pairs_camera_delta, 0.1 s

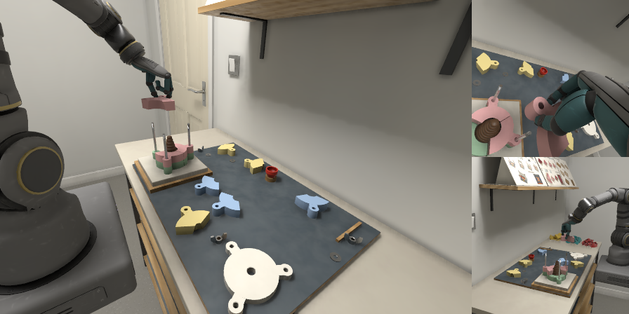R -213 -171 613, -4 82 57, 100 7 -4, 8, tips 13 24 104, 13 52 105, 6 37 53. Base. Camera 409, 5 -89 -45

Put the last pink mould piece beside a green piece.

position x=-15 y=-13 z=+26 rotation rx=+0.8 ry=-16.6 rz=-8.1 grip=-8 thumb thumb_x=+4 thumb_y=+30 thumb_z=-14 index index_x=+5 index_y=-29 index_z=-15 middle middle_x=+0 middle_y=+0 middle_z=+1 | base forward=+0 left=+0 turn_left=+0.0
